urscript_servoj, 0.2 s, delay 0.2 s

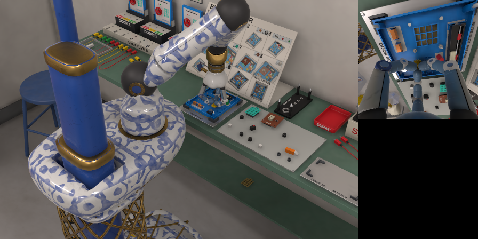R joints -127 -49 -121 130 -68 45 95, 406 -17 34, 0 0 -100, 77 -64 0, 6, tips 0 -12 132, 9 4 133, -10 4 133. Torso joints 525. Base. Camera -719 -900 1061, 57 54 -61, 68 -73 -2
servoj([-2.2189, -0.8521, -2.1035, 2.2614, -1.1817, 0.7779, 1.6599])
rq_move(245)
set_thumb([0.000, -0.012, 0.132])
set_index([0.009, 0.004, 0.133])
set_middle([-0.010, 0.004, 0.133])
set_torso([0.525])
set_base([0.000, 0.000, 0.0000])

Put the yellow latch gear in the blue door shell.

servoj([-2.2336, -0.8675, -2.1295, 2.2615, -1.2119, 0.7641, 1.6796])
rq_move(255)
set_thumb([0.001, -0.002, 0.125])
set_index([-0.001, -0.004, 0.123])
set_middle([0.000, -0.003, 0.125])
